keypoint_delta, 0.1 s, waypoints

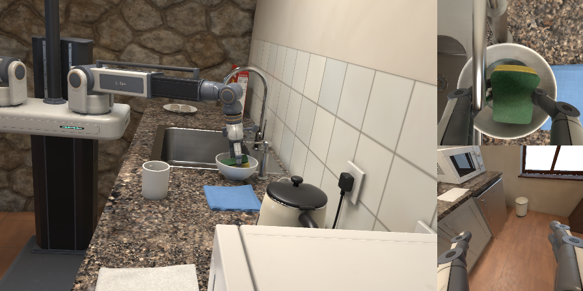R -762 335 785, 43 50 -75, -87 3 -48, 126, tips 0 -75 146, 12 74 147, -12 74 147. L 117 450 1182, 21 98 1, 9 -1 -100, 45, tips 0 35 146, 12 -27 147, -12 -27 147. Camera 511, 4 32 95, 99 -11 0

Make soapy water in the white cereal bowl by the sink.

R500500501 L500500500498500515500499485t500495500i500504499m500504500
